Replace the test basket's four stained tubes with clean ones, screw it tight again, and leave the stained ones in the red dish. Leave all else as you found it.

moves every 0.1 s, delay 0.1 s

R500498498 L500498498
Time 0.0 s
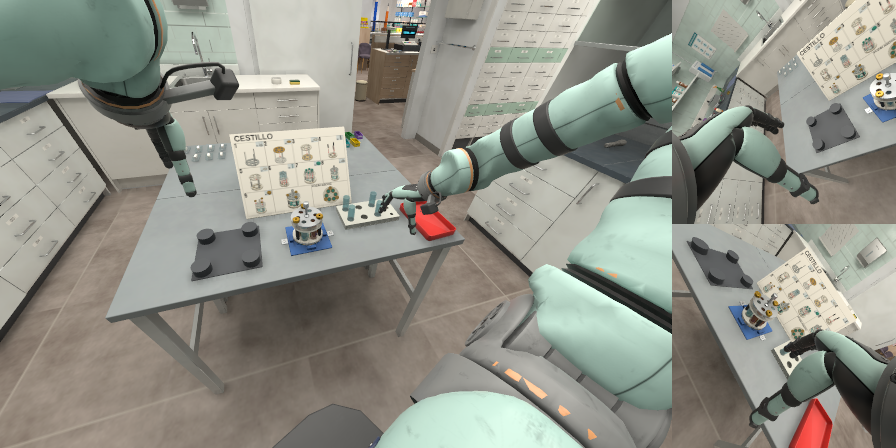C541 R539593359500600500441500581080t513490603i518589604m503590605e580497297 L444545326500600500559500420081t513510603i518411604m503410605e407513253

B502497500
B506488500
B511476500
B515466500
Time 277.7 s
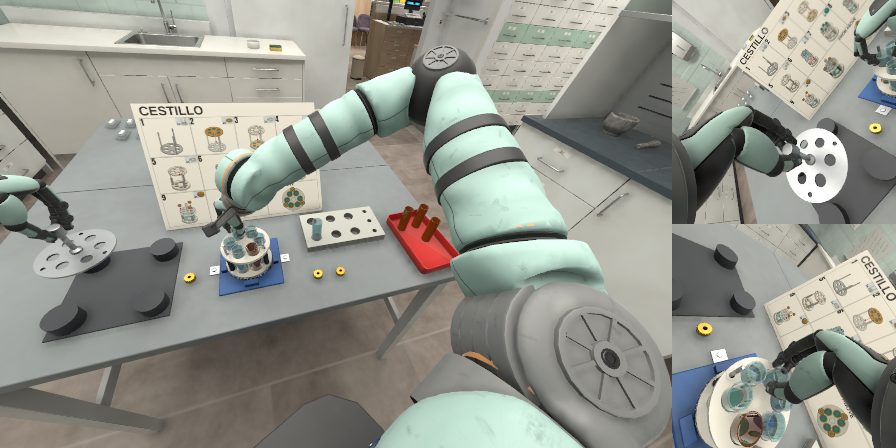C545 R453600338503600500428503570018t512523604i520553606m505555604e535522334 L399575312500600500511500401011t514474604i521451606m506450605e383518217

Lt501490497i498507498m499504498
hold
hold
R501498499
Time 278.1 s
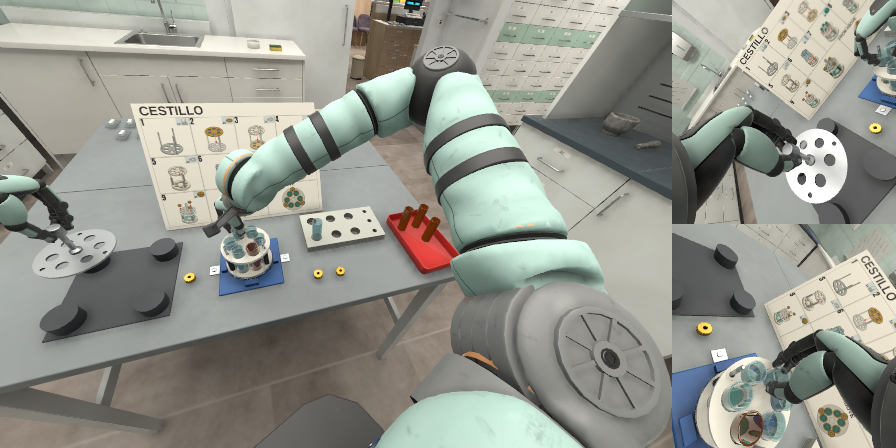C545 R453600338503600500428503570018t513523604i520553606m505555604e535522334 L399575312500600500511500401011t514474604i521451606m505450605e384518217

R501497499
R501497499500500502500
R501498499500500503500
hold
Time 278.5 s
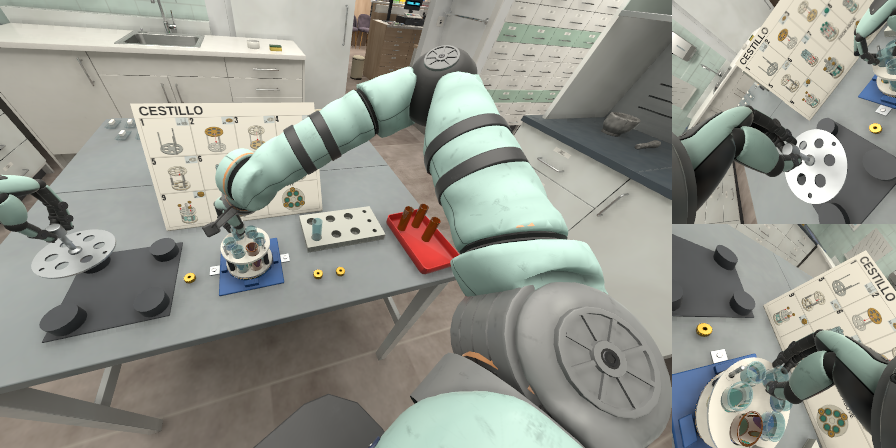C545 R453599338502600500428502570018t513523604i520552606m505555604e535522334 L399575312500600500511500401011t514474604i521451606m505450605e384518217

R501501500500500501500
R501502500
R501501499i499494498m500495499
hold
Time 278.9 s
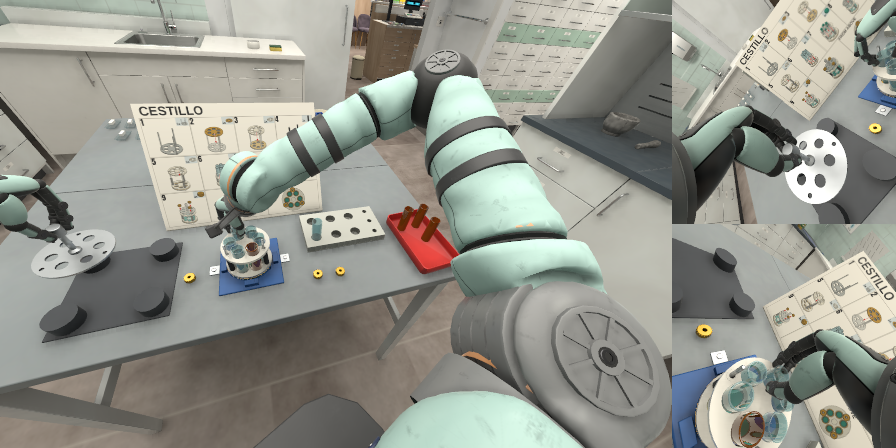C545 R453600338500600500428500570018t513523604i520552606m505555604e536523335 L399574312500600500511500401011t514474604i521451606m505450605e383518217

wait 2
R501498500
R501495500e498496498 Lt500490497i498507497
R501496499499500500500
R501497499499500499500
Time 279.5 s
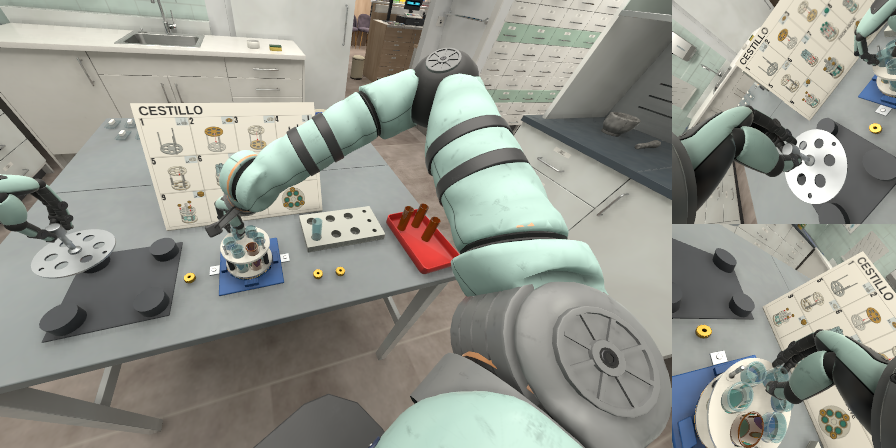C545 R453599338500600500428500570018t513523604i521552606m505555605e536521334 L399574312500600500511500401011t514474604i520451606m505450605e383518217

R501497499499500499500
hold
R501500499
R501502499
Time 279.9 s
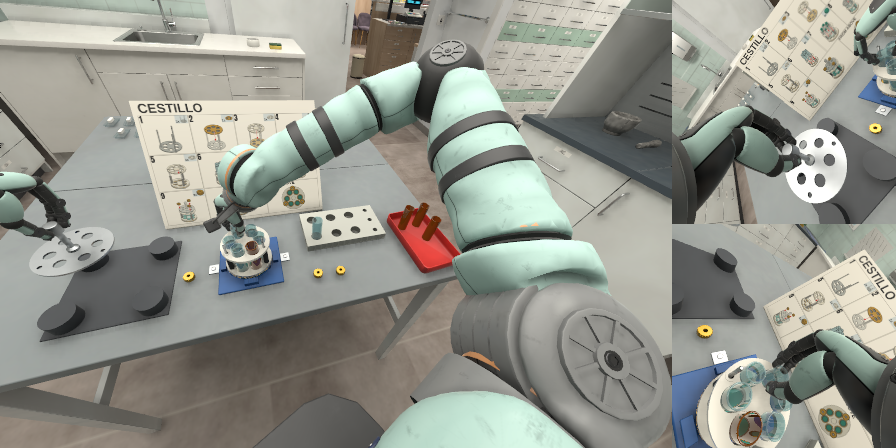C545 R453598338501600498428502570018t513523604i521552606m505555605e536520334 L399574311500600500511500401011t513474604i520451605m505450605e384517217

R501502499
R501501499
hold
hold
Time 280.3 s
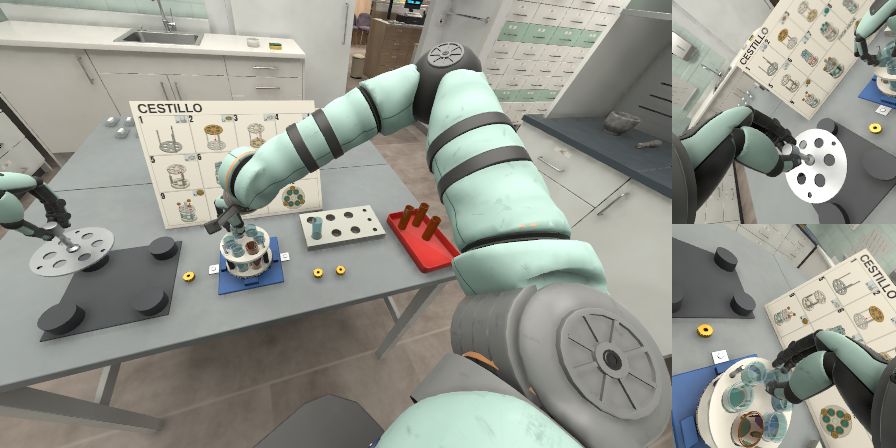C545 R453599338501600498428502570018t513523604i521552606m506555605e536521334 L399574312500600500511500401011t513474604i520451605m505450605e384517217

R501498499
R501496499
R501496499500500501500
R501496499500500503500
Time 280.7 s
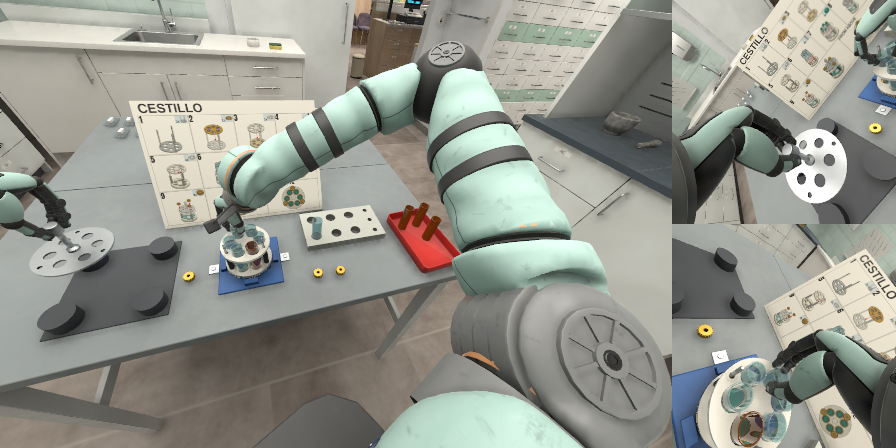C545 R453599338501600498428502570018t513523604i521552606m506555605e536521334 L399574312500600500511500401011t513474604i520451605m505450605e384517217

hold
R501499499
R501500499
R500501499
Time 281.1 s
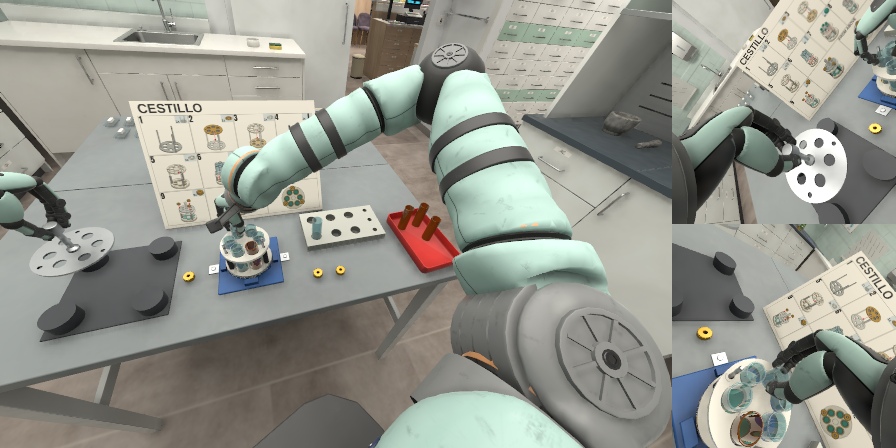C545 R453599338499600498428501570018t513523604i521552606m506555605e537521334 L399574312500600500511500401011t513474604i520451605m505450605e383517217

R500501499
R501501499
hold
hold
hold
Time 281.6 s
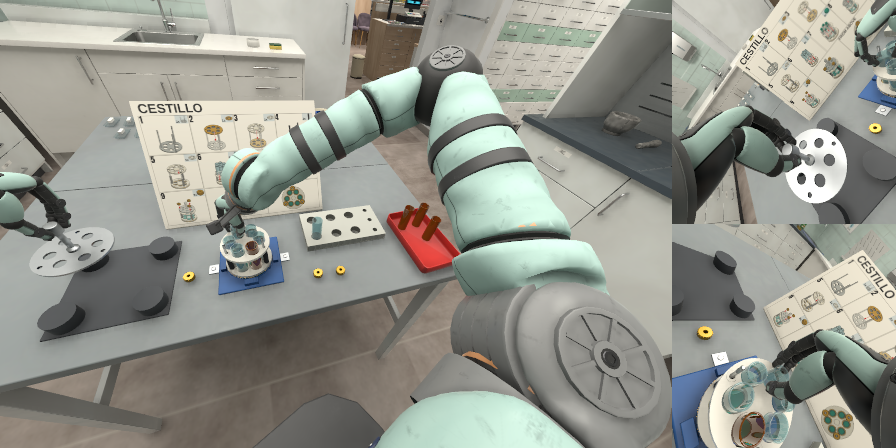C545 R453599338499600498428500570018t512523604i521552606m506555605e537522335 L399574312500600500511500401011t513474604i520451605m505450605e384517217

R501498499
R501495499t502511498m499494498
R501495499502500499500
R501497499503500498500
hold
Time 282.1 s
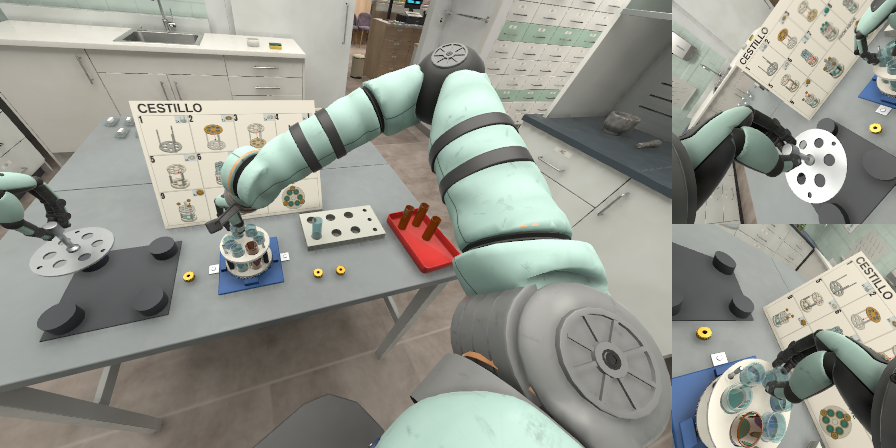C545 R453598338499600499428500570018t513523605i521552606m505555605e537521334 L399574312500600500511500401011t513474604i520451605m505450605e384517217

hold
R501500500
R501501500
R501502499
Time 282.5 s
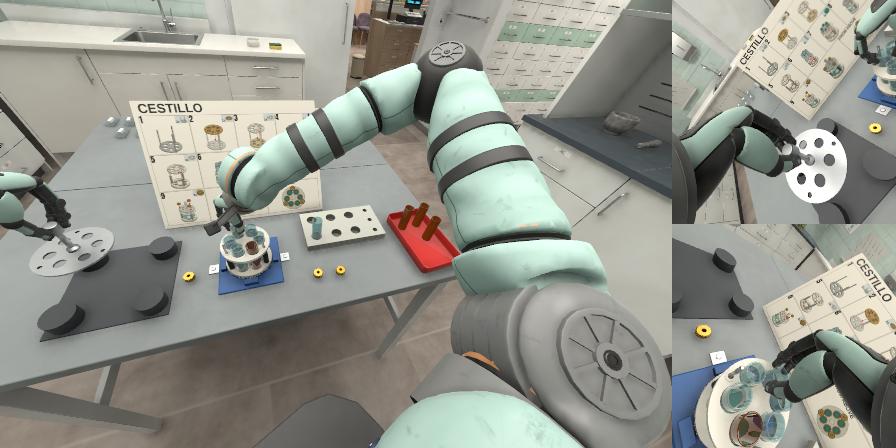C545 R453599338501600500428500570018t513523605i521552606m504554605e536521334 L399574312500600500511500401011t513474604i520451605m505450605e384517217

R501501499
R501500499
hold
hold
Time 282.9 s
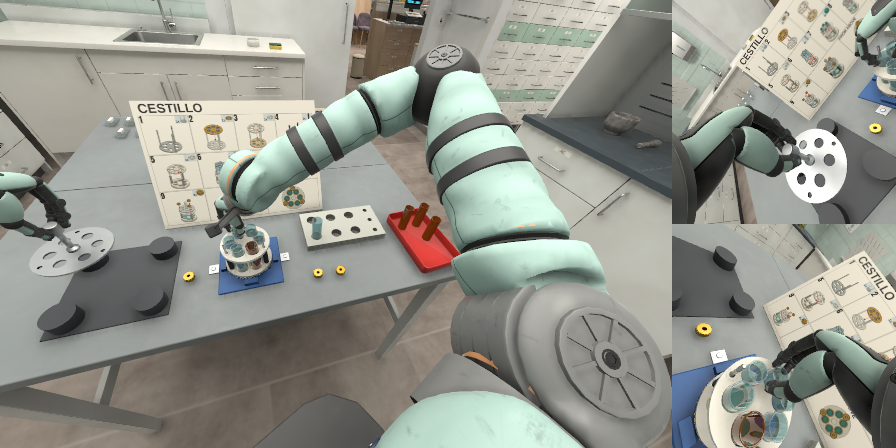C545 R453600338501600500428500570018t513523605i521552606m504554605e536522334 L399574312500600500511500401011t513474604i520451605m505450605e384517217

Rt500509498i499495499m500496499
Rt500503499i500498499m500499499
Rt500499500i500501500m500501500
Rt500499500i500501500m500501500
Rt500498500i500502500m500502500
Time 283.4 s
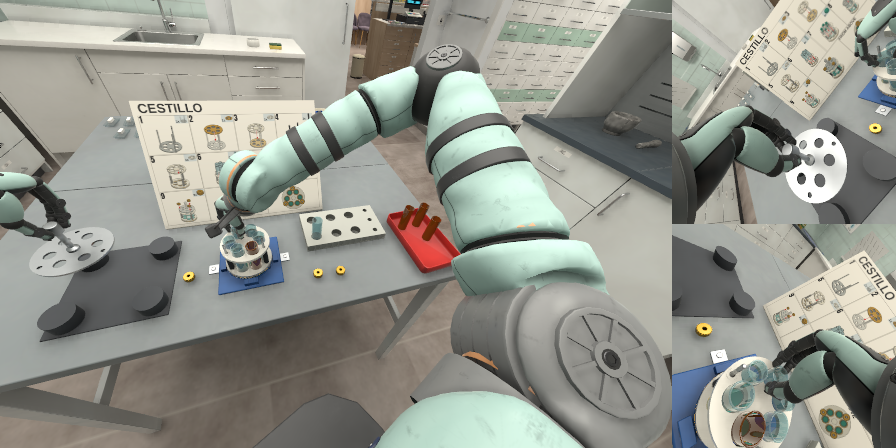C545 R453600338501600500428500570021t513521605i521554606m504556605e535522334 L399574312500600500511500401011t513474604i520451605m505450605e384517217

Rt500498500i500502500m500503500
Rt500495500i500507500m500506500 Lt500490497m501503499
Ri499508500
hold
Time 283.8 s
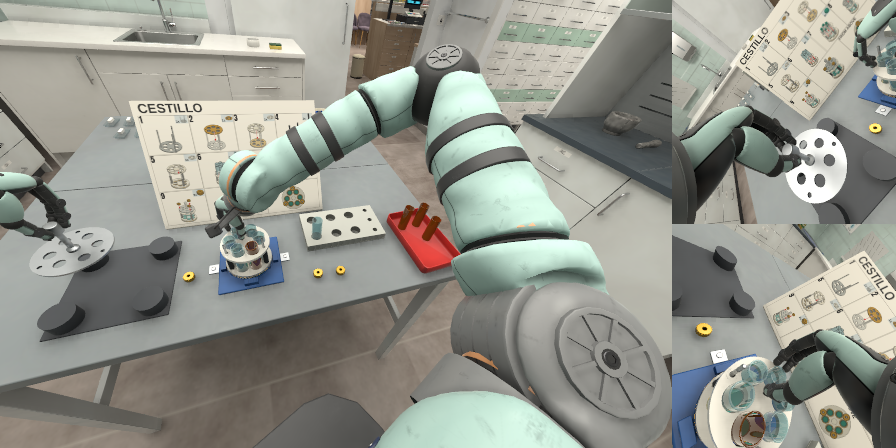C545 R453600338501600500428500570029t513518605i521558606m504560605e536522334 L399574312500600500511500401011t513474604i520451605m505450605e384517217

Rt500499500m501501501
R501497499
R501487499m501500500
R503477497
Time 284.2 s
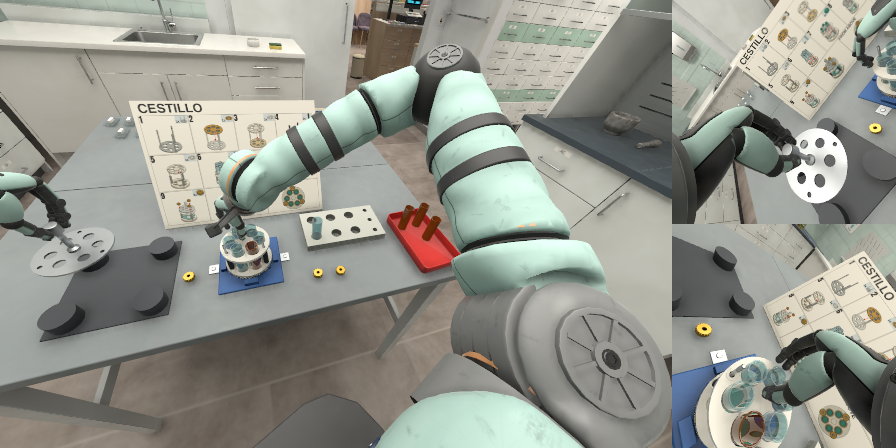C545 R453599338501600500428500570034t513516605i520563606m505562606e536521334 L399574311500600500511500401011t513474604i520451605m506450605e384517217

R511474490
R519477481499500501500
R524490477
R524506478e510497499
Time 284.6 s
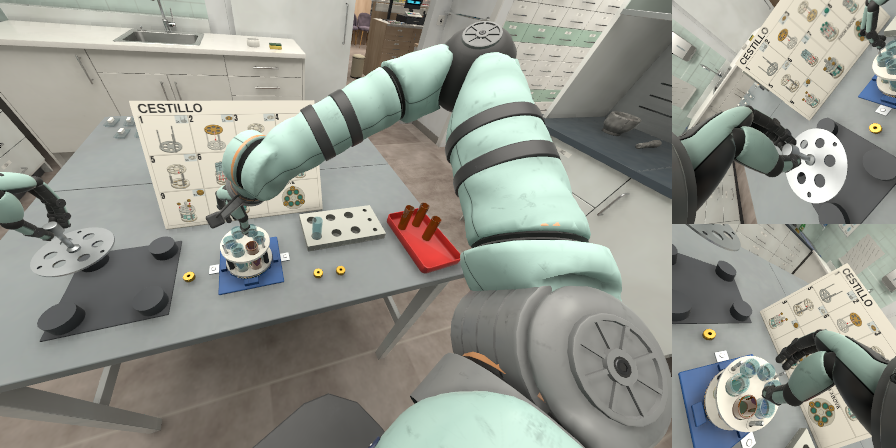C545 R459589332499600500428500570034t513516605i520563606m506562605e542516332 L399574311500600500511500401011t513474604i520451605m506450605e384517217

R516518486e500504502
R506523495e492513505
R501520499e493514506
R500513499
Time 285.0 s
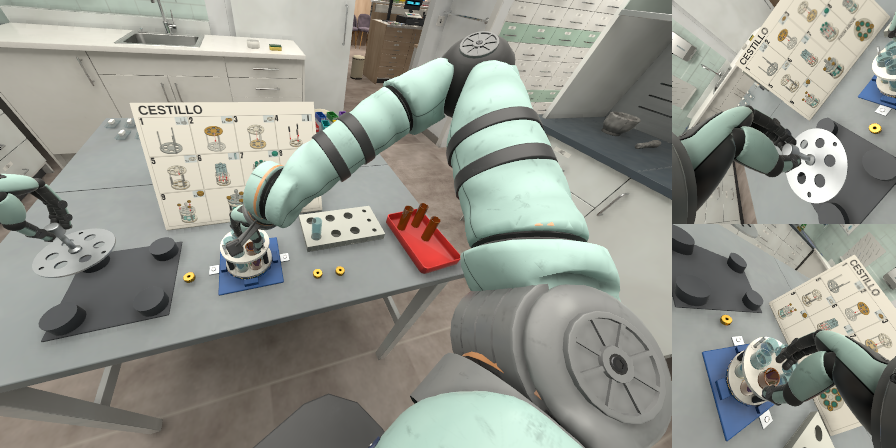C545 R463598328500600500428500570034t513516605i520563606m506562605e543518333 L399574312500600500511500401011t513474604i520451605m506450605e383518218

R501506498
hold
hold
Lt502489496
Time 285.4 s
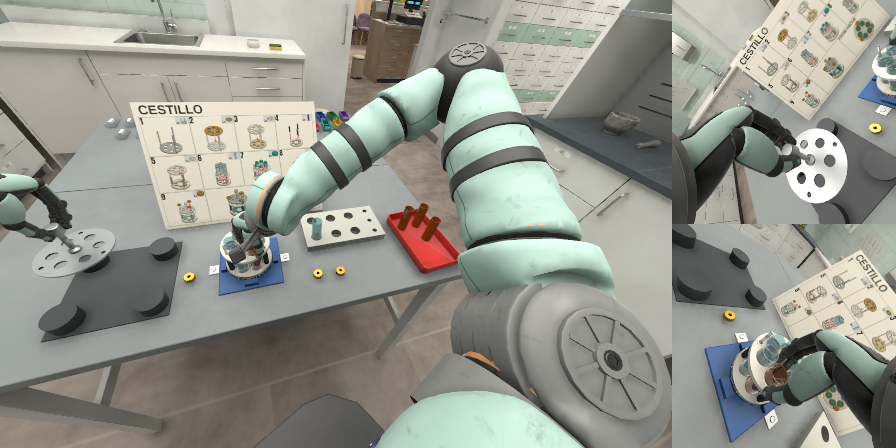C545 R464601328500600499428500570034t513516605i520563606m506562605e542520334 L399574312500600500511500401011t513474604i520451605m506450605e383518217

hold
hold
R500499500
hold
